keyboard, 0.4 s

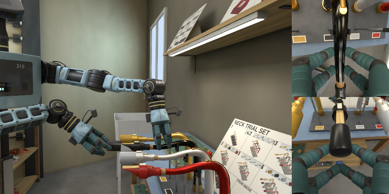R -142 245 774, 78 62 7, 9 0 -100, 29, tips 19 -22 130, 19 23 130, -19 4 125, -19 -5 125. L 67 235 797, 15 96 -23, 8 -24 -97, 12, tips 19 13 130, 19 -15 130, -19 -14 130, -19 12 130. Base. Camera 427, 0 7 100, 100 -1 0

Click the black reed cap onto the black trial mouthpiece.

R> d33 f5 w4 x14 L> a1 f1 x12
